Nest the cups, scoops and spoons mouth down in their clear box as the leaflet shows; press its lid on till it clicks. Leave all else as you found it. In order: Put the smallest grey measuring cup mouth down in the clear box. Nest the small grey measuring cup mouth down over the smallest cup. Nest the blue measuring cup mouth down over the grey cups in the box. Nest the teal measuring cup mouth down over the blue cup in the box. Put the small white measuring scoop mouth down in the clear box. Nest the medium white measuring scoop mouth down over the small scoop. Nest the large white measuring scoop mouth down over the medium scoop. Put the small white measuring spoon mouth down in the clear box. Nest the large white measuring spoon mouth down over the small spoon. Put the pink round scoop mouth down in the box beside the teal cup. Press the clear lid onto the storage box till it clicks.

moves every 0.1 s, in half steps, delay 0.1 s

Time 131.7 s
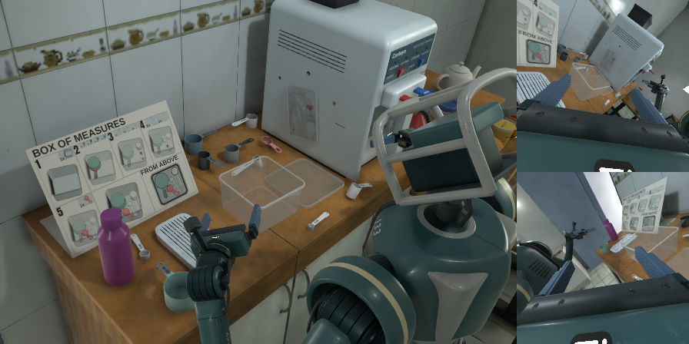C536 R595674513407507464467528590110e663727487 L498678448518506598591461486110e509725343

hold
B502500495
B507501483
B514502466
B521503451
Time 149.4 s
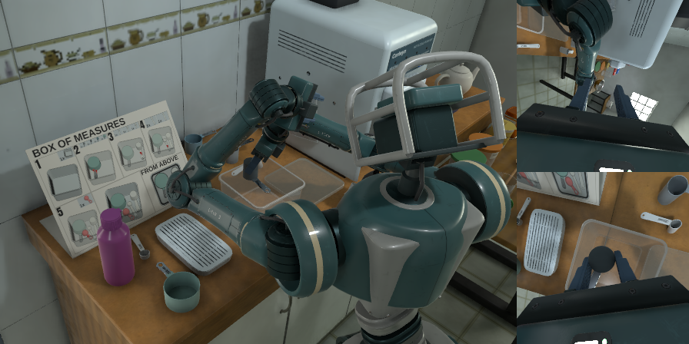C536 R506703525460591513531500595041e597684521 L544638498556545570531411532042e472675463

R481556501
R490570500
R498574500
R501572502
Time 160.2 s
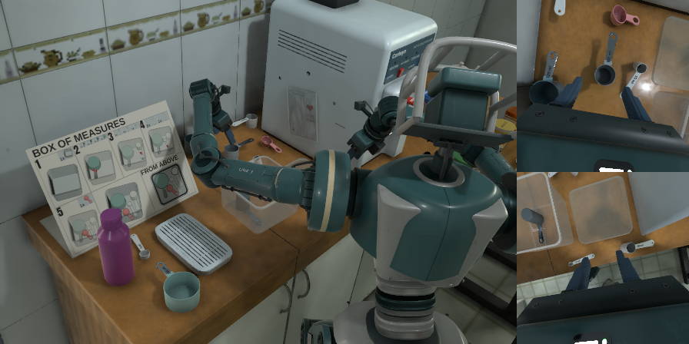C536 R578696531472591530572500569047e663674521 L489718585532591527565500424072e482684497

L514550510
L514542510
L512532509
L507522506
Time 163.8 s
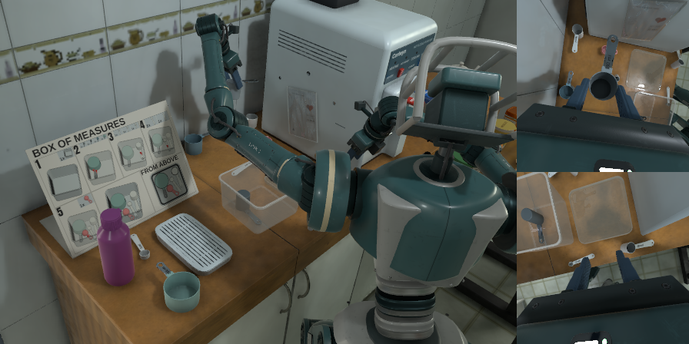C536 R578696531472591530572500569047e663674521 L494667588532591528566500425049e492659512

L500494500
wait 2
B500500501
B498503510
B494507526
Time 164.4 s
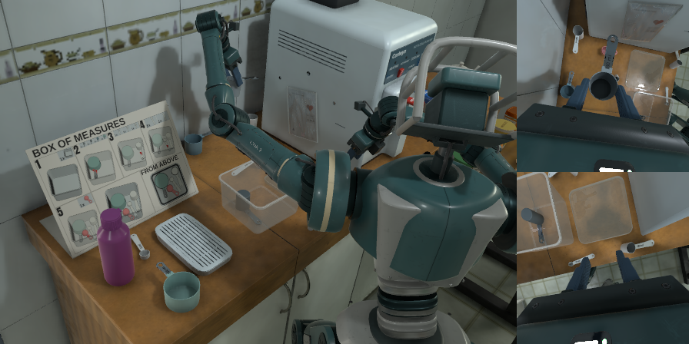C536 R578696531471591530572500569047e662674521 L493666588531591528566500425049e491659511

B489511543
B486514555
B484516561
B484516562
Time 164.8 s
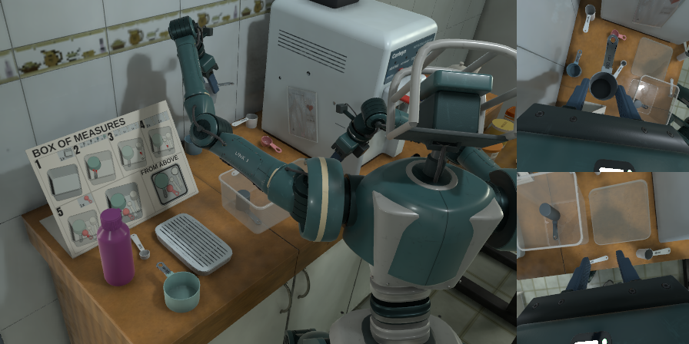C536 R559696522467591525562500579047e642674525 L467666567527591532576500435049e474659488

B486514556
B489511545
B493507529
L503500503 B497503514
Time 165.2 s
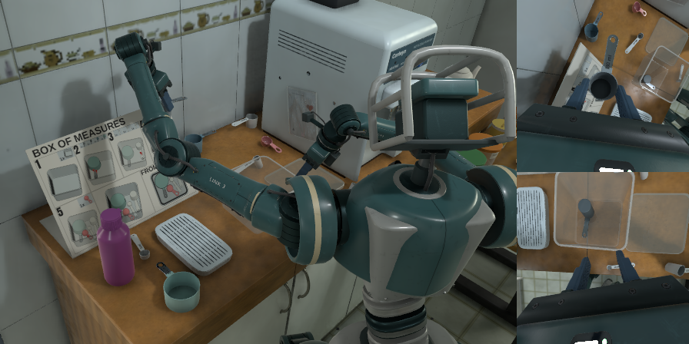C536 R541696510464591521550500587047e626674525 L444666541523590536585500447049e464659468

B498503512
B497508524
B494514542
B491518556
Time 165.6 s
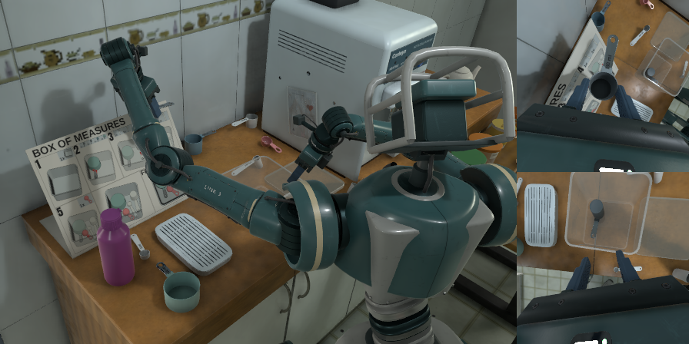C536 R533696505463591518543500590047e613674525 L434666528519591537588500453049e458659453

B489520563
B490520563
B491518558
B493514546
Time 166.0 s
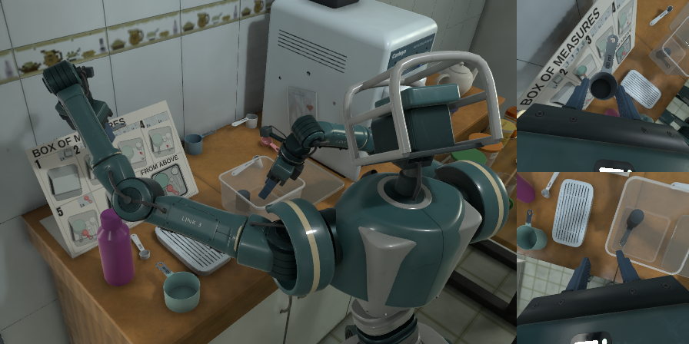C536 R515696488460591511528500596047e593674523 L413666495513591540595500468049e449659429

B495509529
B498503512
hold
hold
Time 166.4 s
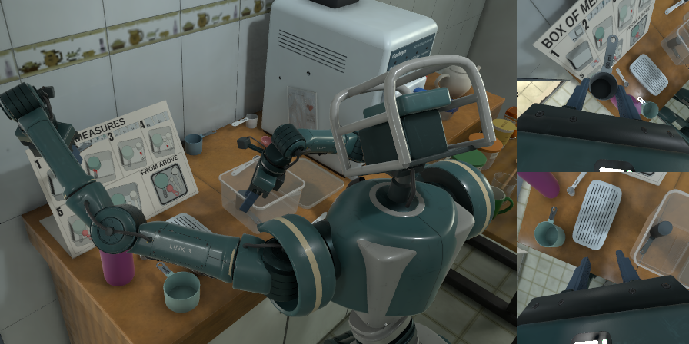C536 R505696478460591508518500598047e580674520 L403666474509590542598500478049e446659412

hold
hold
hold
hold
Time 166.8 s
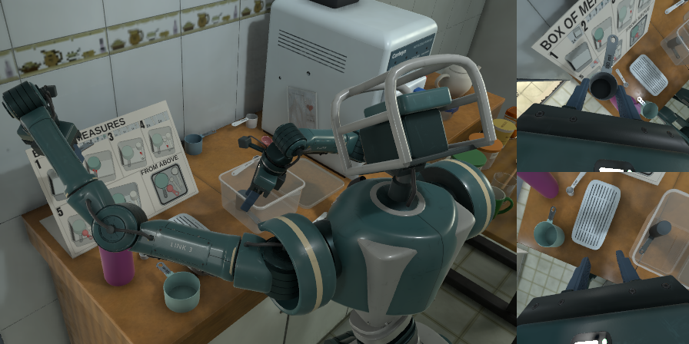C536 R505696478459591508518500598047e580674520 L403666475509591541597500478049e446659413

R501498504496502501527 L513498499504502499500
R502496509489504503500 L529496501511504499500
R505494514480506507500 L549494502517506496500
R507492520473508510500 L568492500524510494500e495548437
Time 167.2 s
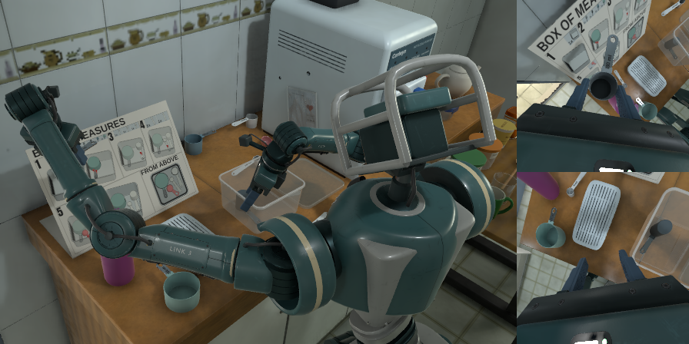C536 R506695479458591503520506598066e583677521 L408666475511588546597501476049e445664407

R508490525468510511500 L582490500531512491500e496546425
R508488527467512510500 L589488499533512490500e503548422
R508488527467512510500 L591488500533514490500e506536425
R508488527465512510500 L593488500533514492500e511528422
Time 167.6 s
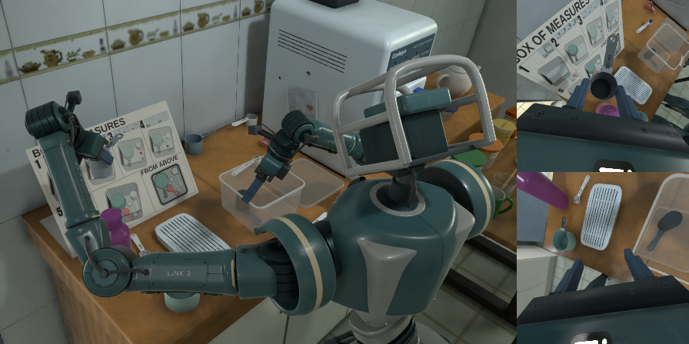C536 R507693484452587487526528593074e590683524 L423664475518577561595502469049e445672395

R508488527464512512500 L593488498533514492500
R508488527466512512500 L589486497533514492500
R508488527468510511500 L582486500531512491500e521498425
R506488524471510509500 L580488501529512493500e519526455
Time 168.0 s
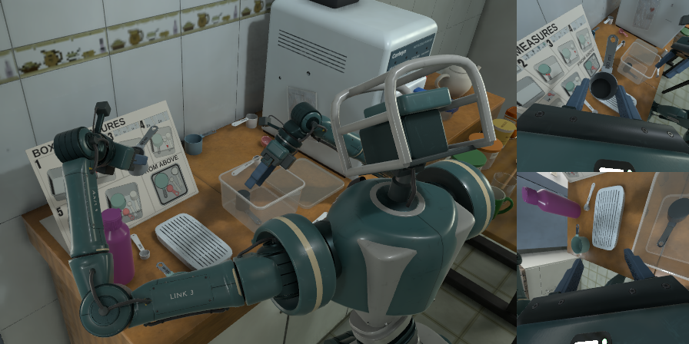C536 R509690490443576470530554579074e600691524 L443662474529559575592504461049e448676377

R506488526469510509500 L581492504531512493500e517564488
R508488527467510510500 L579498505531512491500
R507486529467512510500 L575506514533514490500
R507484531467512510500 L569512529533514492500
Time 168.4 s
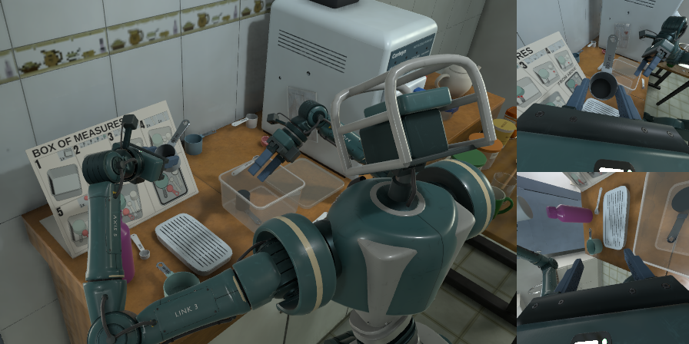C536 R511687497434561456531575558074e608699523 L463661475540535584588509454049e454692373

R507486531467512510500 L562520542531512491500
R509486531464512512500 L558526547533512492500
R509484531464512512500 L554528548533512492500
R509484531467512510500 L554530548533512492500
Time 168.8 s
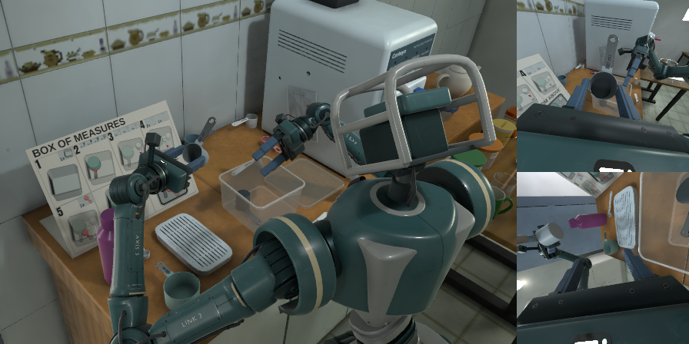C536 R512684503426545450529588537074e612704521 L475664483549514586585515449049e458705379

R506484532467512510500 L556530549532512494500
R508484533466512512500 L556530547531512493500
R509484531466512512500 L556530547531512491500
R507486531468510511500 L554530546531512491500
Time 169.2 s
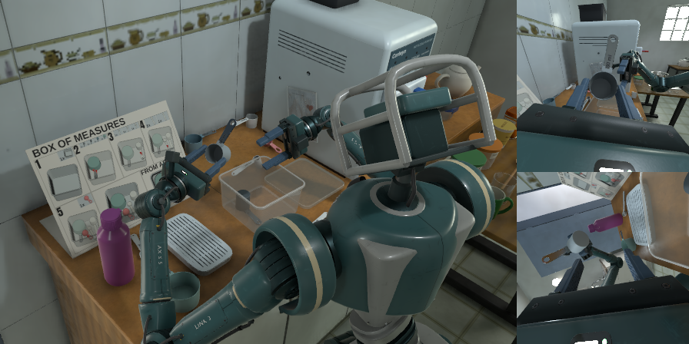C536 R514680511418522448522597507074e617712516 L489671494558486580581524446049e474725394

R506488524475508508500 L552530546531512491500
R504492516483506504500 L550528541529512493500
R502496509491504502500 L541522533524508496500
L527514523517506498500
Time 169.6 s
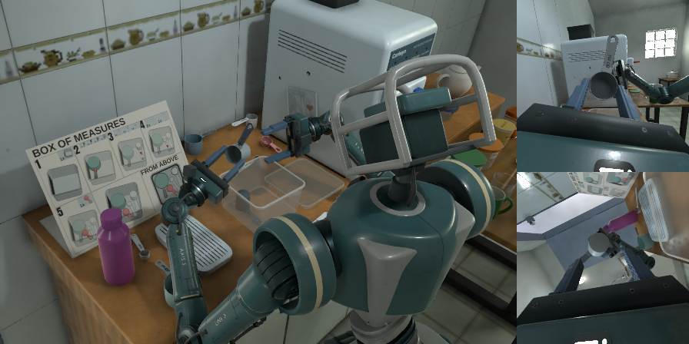C536 R516677515414510450517598489074e618715514 L500677504563465569578532445049e489735406

L516508512509504498500
hold
hold
hold
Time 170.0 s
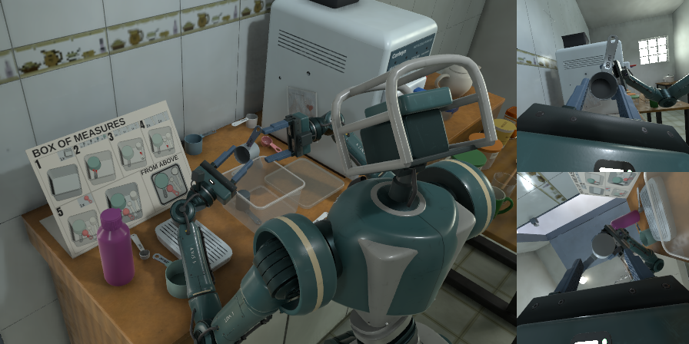C536 R516677515414509450517598489074e618715514 L503678506564460565577535446049e492735408

hold
R492502498
R485504494498500501500
R472508487
R464512481
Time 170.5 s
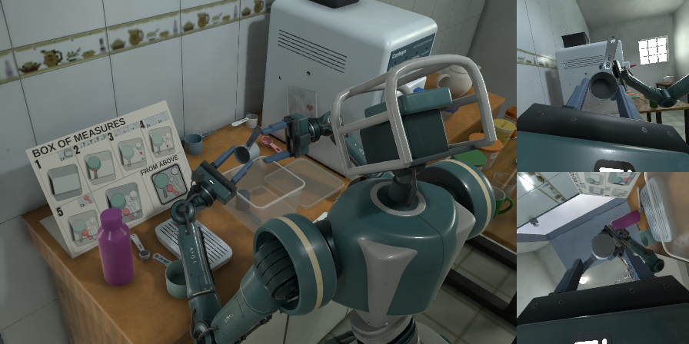C536 R514678514414508450516598488074e616715513 L503678506564460565577535446049e492735408

R458508477e467504492
R458506477e465504491
R469504482
R482502489
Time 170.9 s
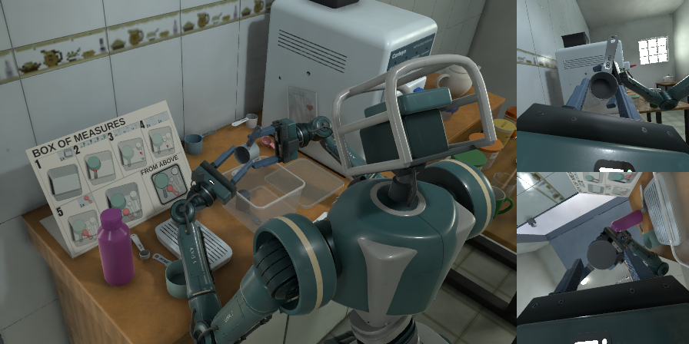C536 R506679510414508450516598488074e611716512 L503678506564460565577535446049e492735408

R491500496
hold
hold
R500500502500500500466
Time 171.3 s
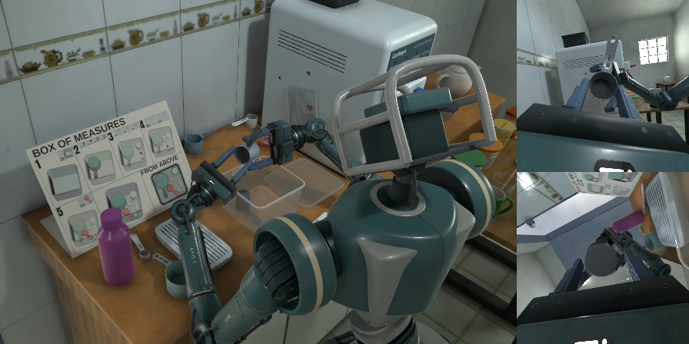C536 R503680509414508450516598488074e609716512 L503678506564460565577534446049e492736408

hold
hold
hold
hold
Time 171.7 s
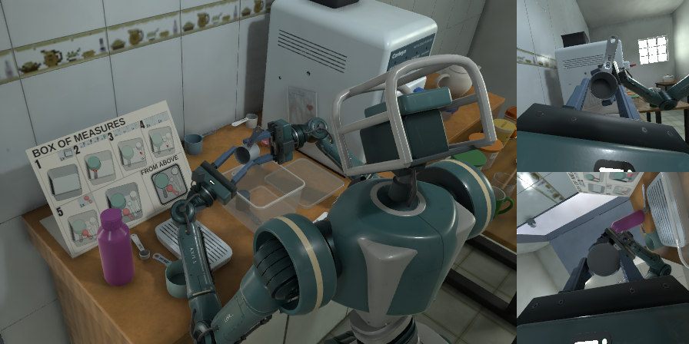C536 R504679509414507450516598487053e609716512 L503678506564460566577535446049e492736408

R499508498500498498500
hold
hold
L498498501499500498523
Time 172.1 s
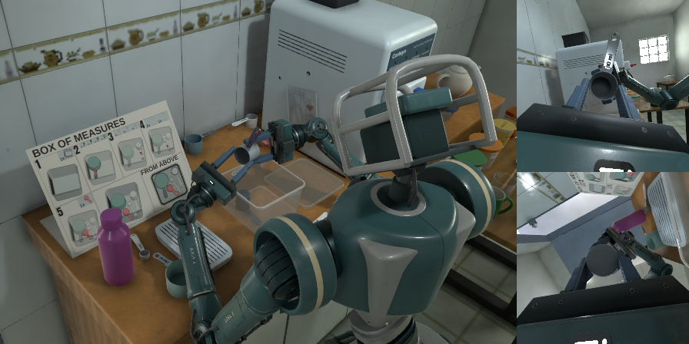C536 R504679509414506450515598487050e609716512 L503678506564460566577535446049e492736408

hold
hold
hold
R500500500500500500492 L496504499
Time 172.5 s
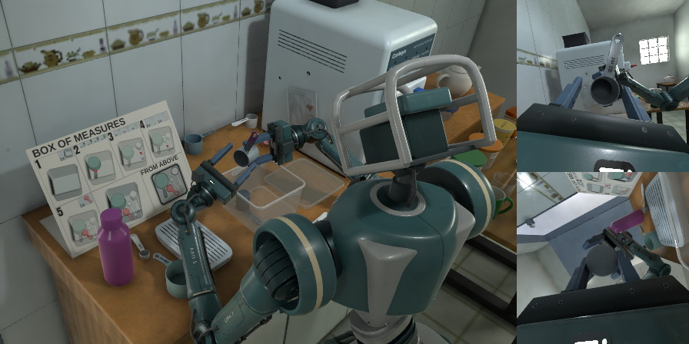C536 R503680509414508449516598487048e609716512 L503678506564460566577535446072e492736408

R503500503502500499500 L491506494
R511500507 L485510486
R514502510509496498500 L473518475
R514508512515492498500 L466522469
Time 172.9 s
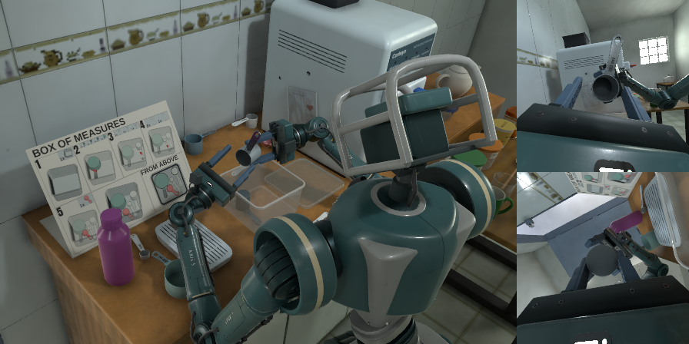C536 R505680510414509449517598490048e610716512 L502679504564460566577535446072e492736407

R510510511523488498500 L470516472
R510514509530486497500 L481512479
R509516506532486496500 L488506489
R506518508532486494500
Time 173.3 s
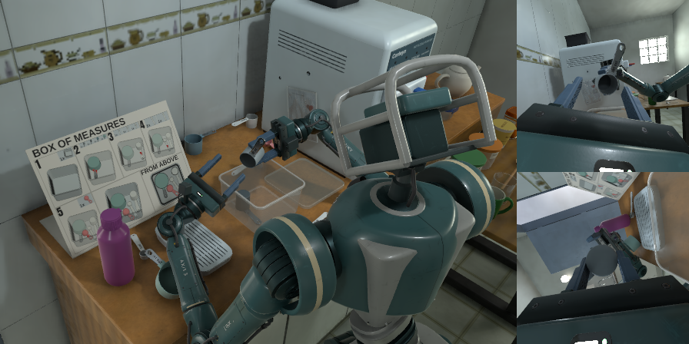C536 R508682512420521445519598510048e610711516 L496682499564460566577534446072e491736402

R504516507532486494500
R506518508532486494500
R506518508532486494500
R506516510532486494500
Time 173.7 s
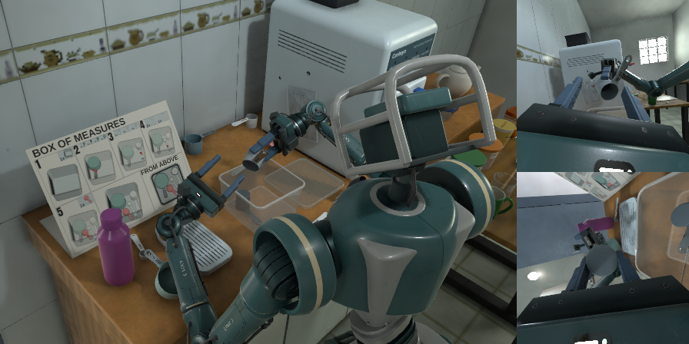C536 R509687514428541444521590539048e608704521 L496683499564460566577534446072e491736401

R506516510532486496500
R508516510532484496500
R507516512532486494500
R505516512532486494500
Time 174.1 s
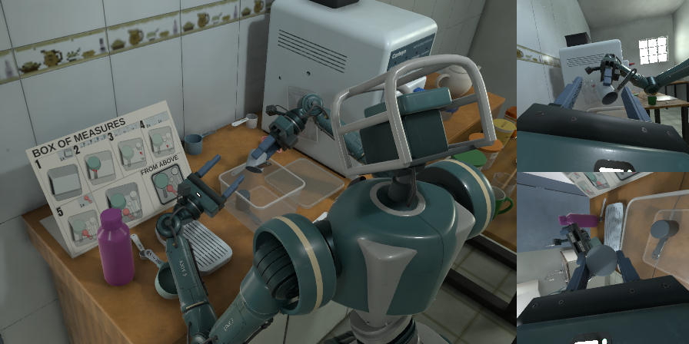C536 R511690516436557449518576562048e607698524 L496683499564460566577534446072e491736401

R506516510532486496500
R506516510532486496500
R507516512532486494500
R507514514532486494500
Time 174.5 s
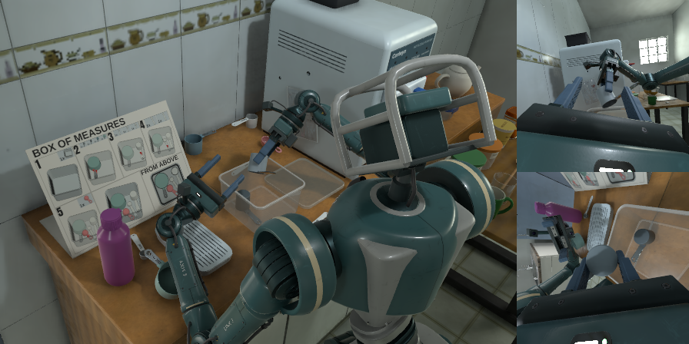C536 R512693518442570457514560579048e606694525 L496683499564460566577534446072e491736401

R505514514532486494500
R505516512532484496500
R505516512532484496500
R507514514532486494500
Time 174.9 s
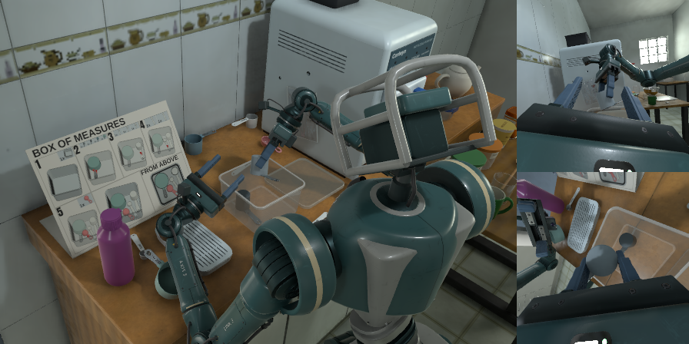C536 R513697521450582472505535593048e606689527 L496683499564460566577534446072e491736401

R507514514532486494500
R505512514532486496500
R505512514530486495500
R505510512528488495500
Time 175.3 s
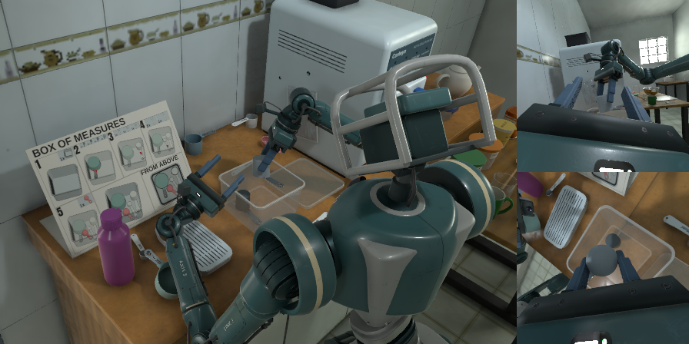C536 R514700524456589488495512599048e606685528 L496683499564460566577534446072e491736401

R504508509521490497500
R500506506513494499500
R500502502506498500500
R500500500
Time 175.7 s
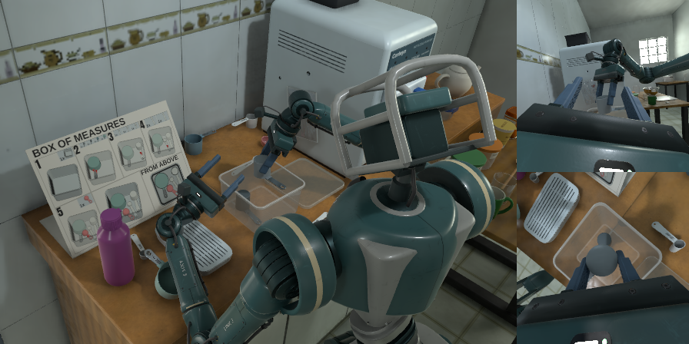C536 R515701526458591496491500600048e606684528 L496683499564460566577534446072e491736401

hold
hold
R490502500
R478504499500500498500
R460508496502500499500
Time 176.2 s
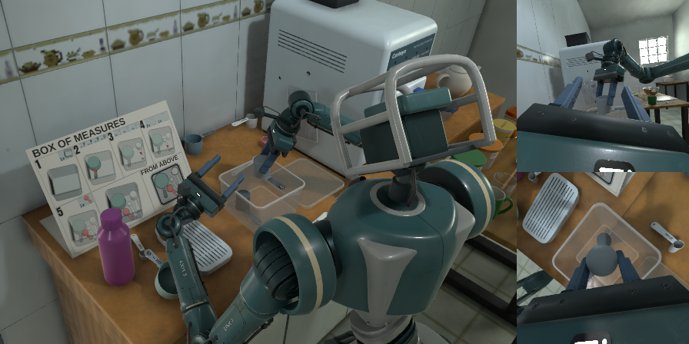C536 R514702526458591496491500600048e605684528 L496683499564460566577534446072e491736401

R450514496504500499500
R456530495e462508486
R470542497502502500500e479522486
R486556499
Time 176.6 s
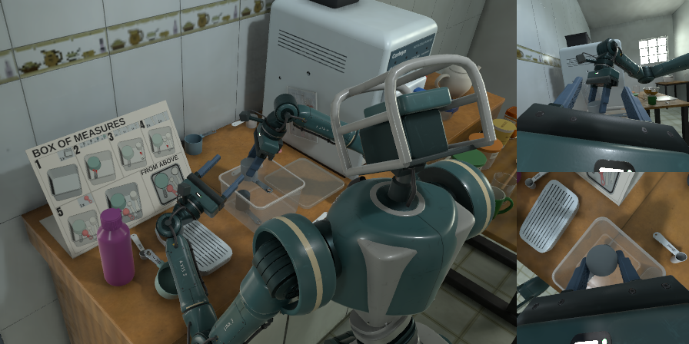C536 R505705525459591498491498600048e597684526 L496683499564460566577534446072e491736401

R496560501502500500500
R500552500
R500538500
R502528500
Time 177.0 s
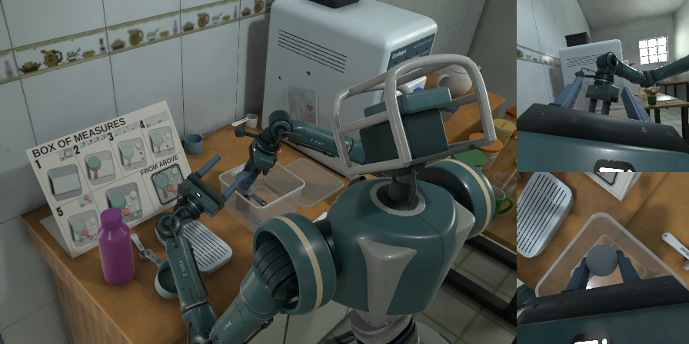C536 R503718524459591499491497600048e597691524 L496683499564460566577534446072e491736401

R502522500
R502518500
R502520500
R502520500
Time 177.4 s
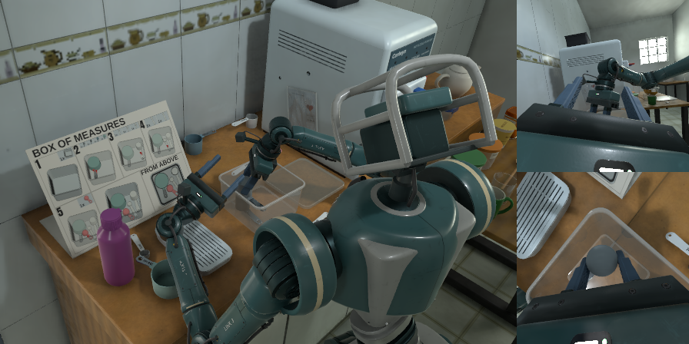C536 R503720524457590499491497600048e598692524 L496682498564460566577534446072e491736401

hold
hold
hold
R504508499
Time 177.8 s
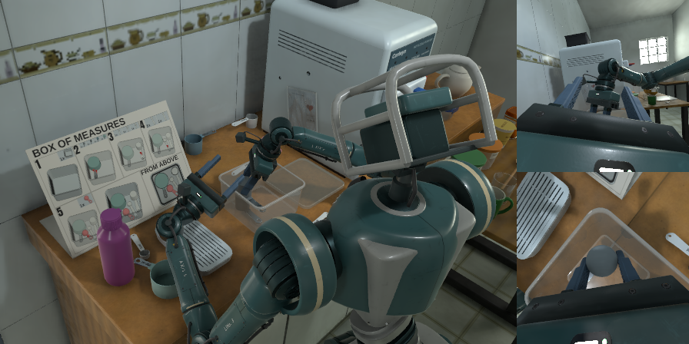C536 R502720525457590499491497600047e599692524 L496683498564460566577534446072e491736401

R502498499
R498496501
R494496500
R496500501
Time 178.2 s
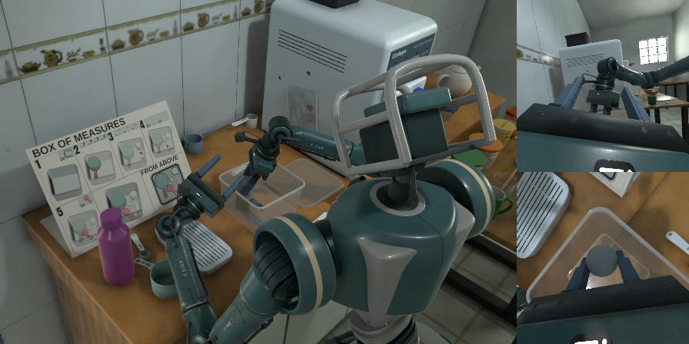C536 R502720525459591499491497600047e597691524 L496683499564460566577534446072e491736401

R498506500
R500510500
R500512500
R500510500
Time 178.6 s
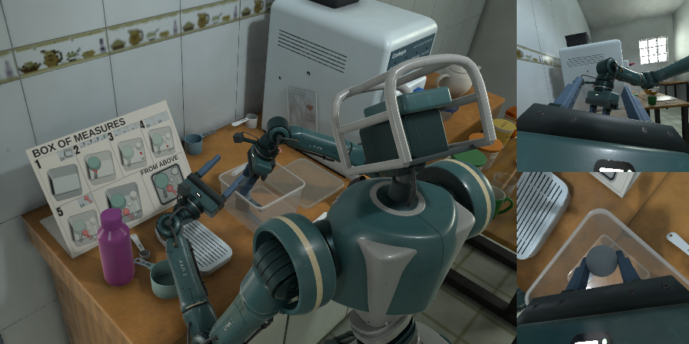C536 R502721525459591499491497600047e597692523 L496683499564460566577534446072e491736401

R500506500
R500504500
hold
hold
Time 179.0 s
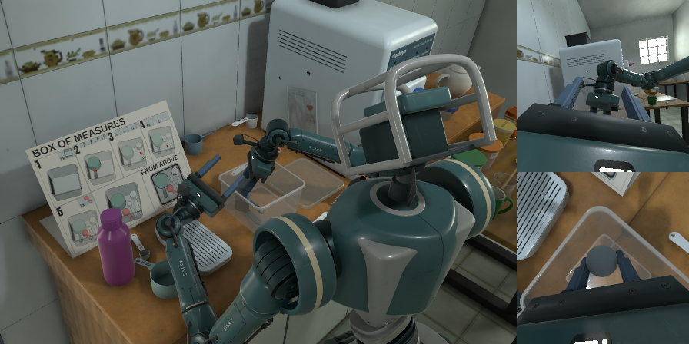C536 R502723525459591499491497600047e597692523 L496683499564460566577534446072e491736401

hold
R500506500
R500514500
R502526500
R502532500
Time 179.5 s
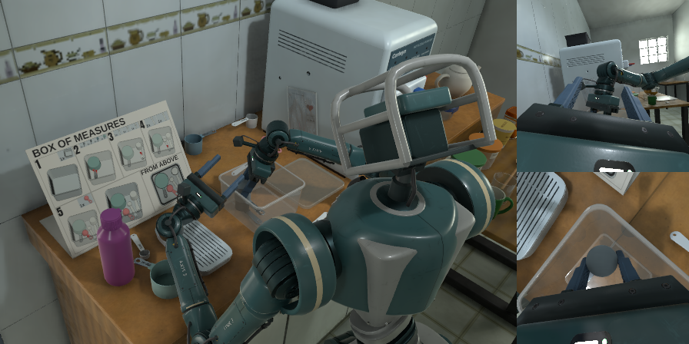C536 R502724525459591499491497600047e597693523 L496683499564460566577534446072e491736401

R500532500
R500526500
R500518500
R500512500
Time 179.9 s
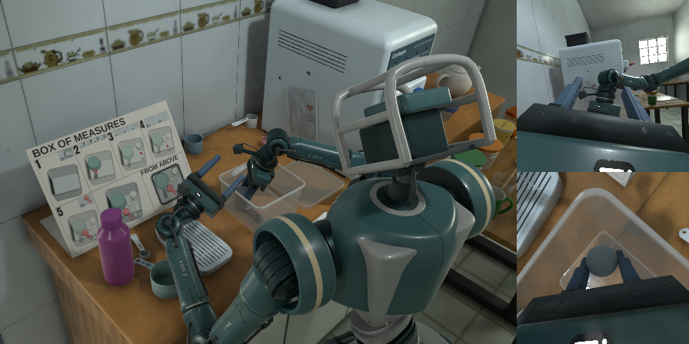C536 R502731525459591499491497600047e599696522 L496683499564460566577534446072e491736401

hold
R500504500500500498510
R500502500500500498506
R500500500500500500500
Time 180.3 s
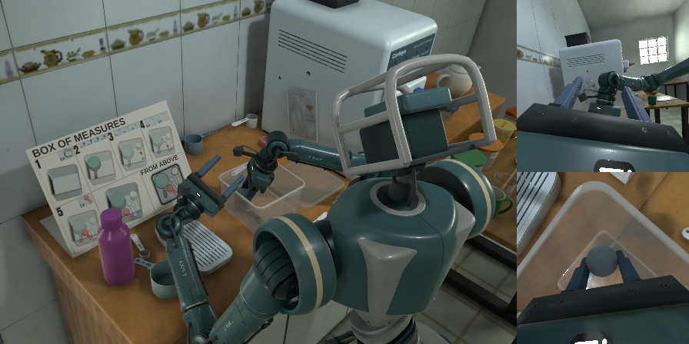C536 R502732525459591499491497600052e598696522 L496683499564460566577534446072e491736401

hold
hold
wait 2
R500494500
R500488500
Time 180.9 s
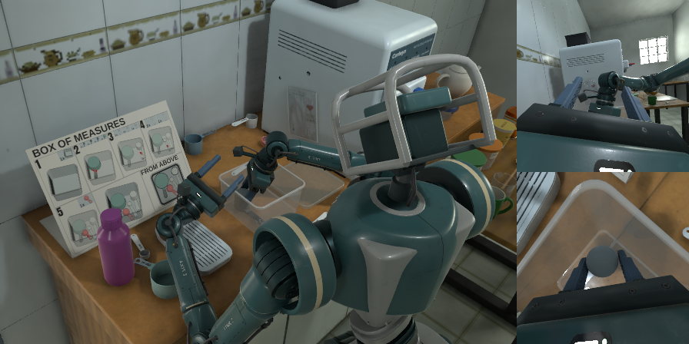C536 R502732525459591499491497600053e598696522 L496683499564460566577534446072e491736401

R500480500
R500468500
R500452500
R498438500
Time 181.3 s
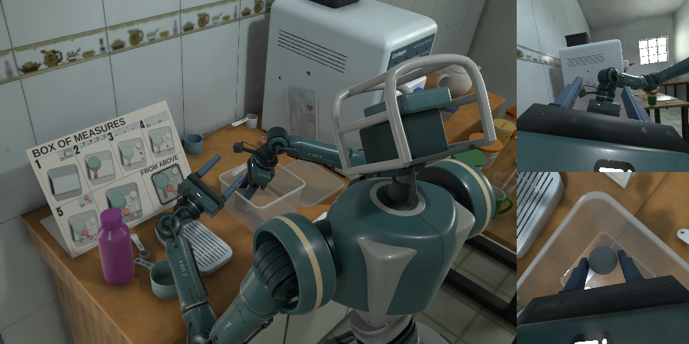C536 R502726525459591499491497600053e598693523 L496683499564460566577534446072e491736401

R498430500
R500428500
R500446500
R498464500e490488500
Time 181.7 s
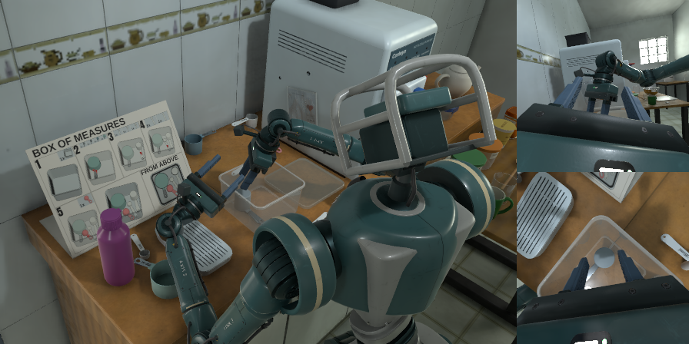C536 R502713525459591499491497600053e596687525 L496683499564460566577534446072e491736401

R498484500
hold
hold
hold
R514496495499500504500 L501486496496498501470
